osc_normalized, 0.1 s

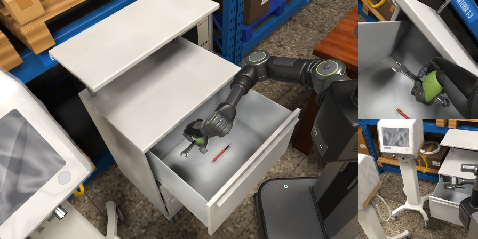R 506 -121 728, -1 0 -100, 76 -65 -1, 4, tips 19 35 98, 22 60 96, 6 50 63, -12 48 57, -26 45 52. Camera 466 488 1638, 9 -62 -78, -99 -1 -10

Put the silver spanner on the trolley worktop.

[0.009, -0.021, 0.147, 0.008, -0.014, 0.066, 1.00, 0.000, 0.000, 0.000, 0.000, 0.000, 0.000, 0.000, 0.000, 0.000, 0.000, 0.000, 0.000, 0.000, 0.000, 0.000]
